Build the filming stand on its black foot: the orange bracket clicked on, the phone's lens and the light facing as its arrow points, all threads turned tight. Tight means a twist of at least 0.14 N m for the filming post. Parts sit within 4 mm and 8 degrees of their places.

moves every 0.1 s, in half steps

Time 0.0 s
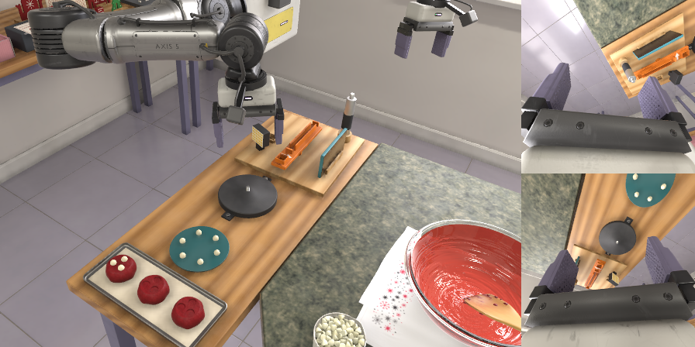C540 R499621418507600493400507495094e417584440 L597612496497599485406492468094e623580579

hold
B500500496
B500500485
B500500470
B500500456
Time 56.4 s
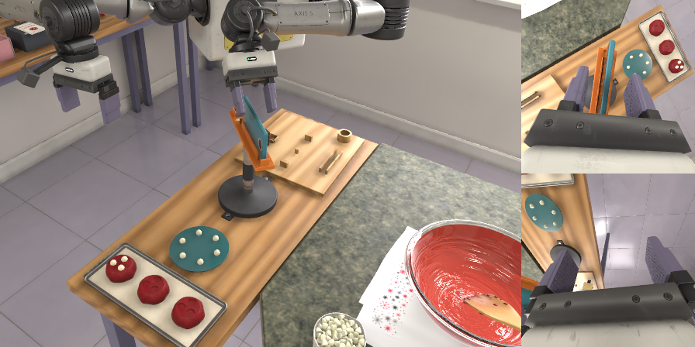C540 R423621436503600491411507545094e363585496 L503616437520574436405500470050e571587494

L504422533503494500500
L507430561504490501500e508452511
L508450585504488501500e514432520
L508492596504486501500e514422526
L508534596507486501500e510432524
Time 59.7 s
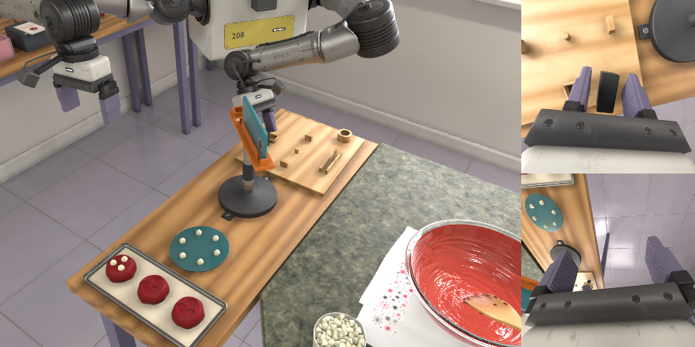C540 R423621436503600491411507545094e363584496 L509667490533583454419500441039e566595492

L500500500500500500460
L500500500500500500466
hold
hold
L499486499
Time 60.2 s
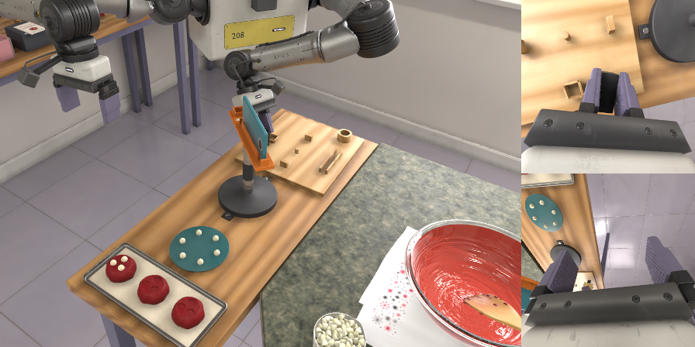C540 R423621436503600491411507545094e363584496 L509667490533583455419500441021e566595492

L497460497
L496430493500506500500
L494408486500512500500
L492396483500514500500
L490392482500514500500
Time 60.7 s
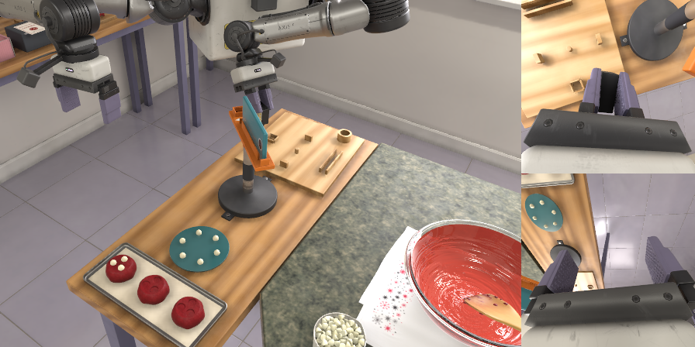C540 R423621436503600491411507545094e363584496 L507648488530583453415500447021e569583494

L489392480500514500500
L487392479500516500500
L485396470500516500500
L479404459499518499500
L468424442497518500500
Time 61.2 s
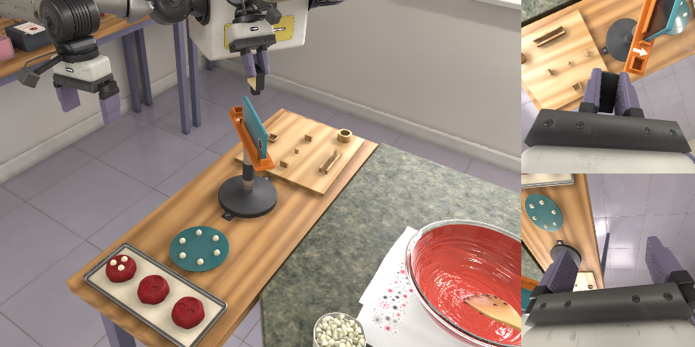C540 R423621436503600491411507545094e363584496 L503618479522583448408500462021e573567500

L457454422499518501500
L457488422500514500500
L468518439500510500500
L479528464499506501500
L492518486
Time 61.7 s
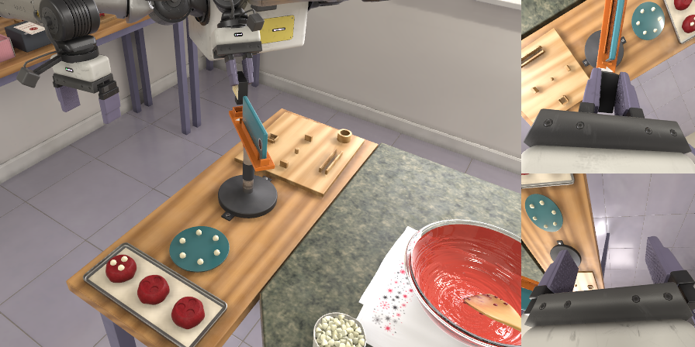C540 R423621436503600491411507545094e363584496 L494618464516583446404500471021e568569498

hold
hold
L500510500
L500518500
L499520501
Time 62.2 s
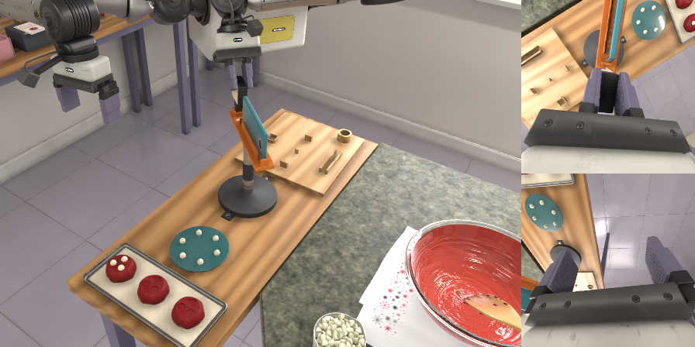C540 R423621436503600491411507545094e363584496 L494621464516583446404500471021e567570497

L500520500
L500520500
L500520500
hold
L500504500
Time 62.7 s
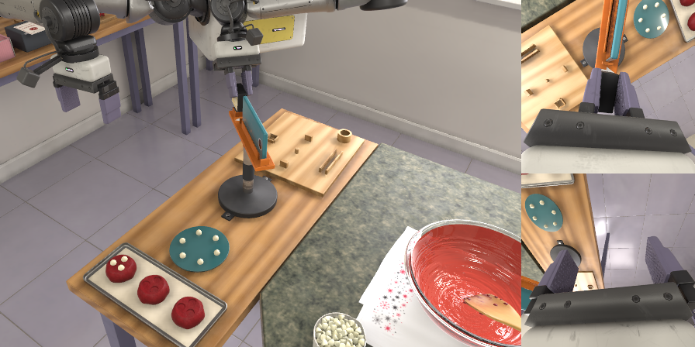C540 R423621436503600491411507545094e363584496 L494625464516583446404500470021e567573496

hold
hold
L500502500501500499530
hold
hold
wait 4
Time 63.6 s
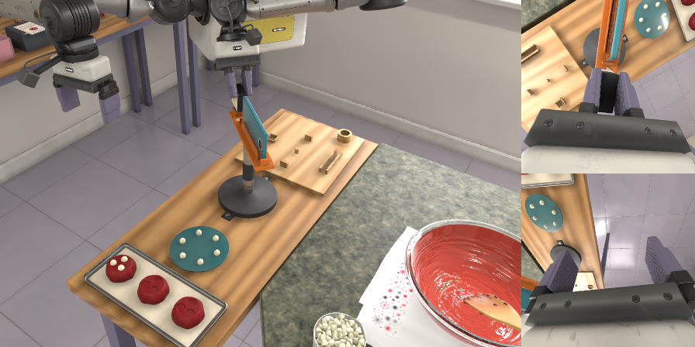C540 R423621436503600491411507545094e363584496 L494625464517583447404501470025e567573496

hold
hold
hold
hold
hold
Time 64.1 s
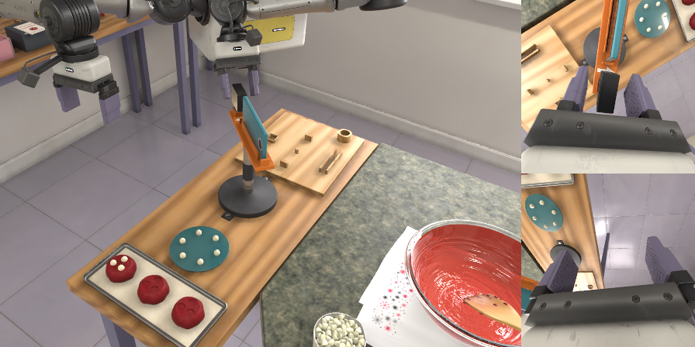C540 R423621436503600491411507545094e363584496 L494625464517583447404501470051e567573496

L500486500
L500462500
L500440506
L497430514
L493424521
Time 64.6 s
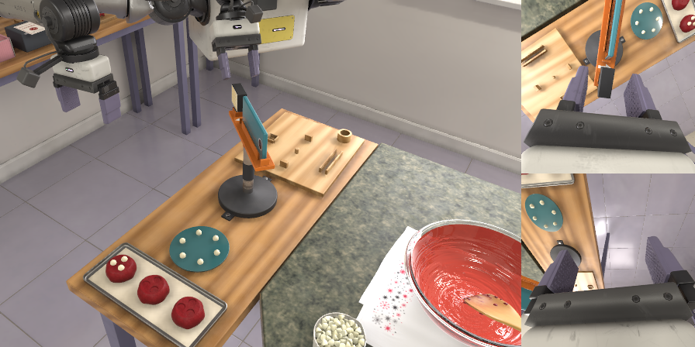C540 R423621436503600491411507545094e363584496 L494612466517583447404500471051e567567498

L490422530
L491438525
L497470514
hold
hold
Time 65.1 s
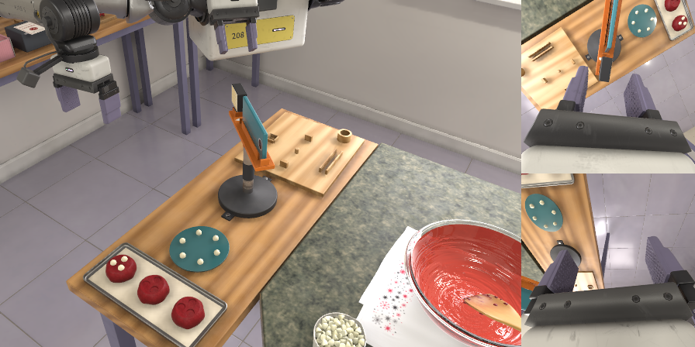C540 R423621436503600491411507545094e363584496 L493602470517583447404500470051e566561501

hold
hold
hold
hold
hold
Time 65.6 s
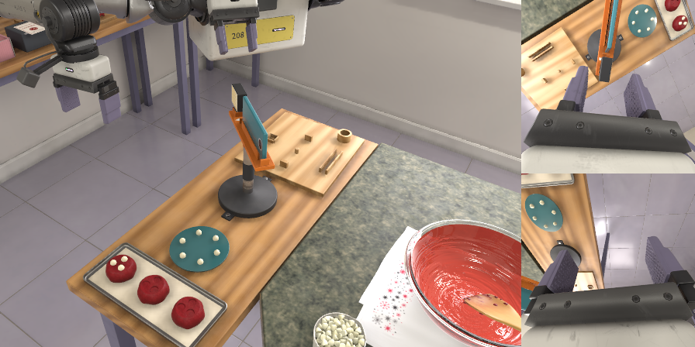C540 R423621436503600491411507545094e363584496 L493602470517583447404501470051e566561501

done
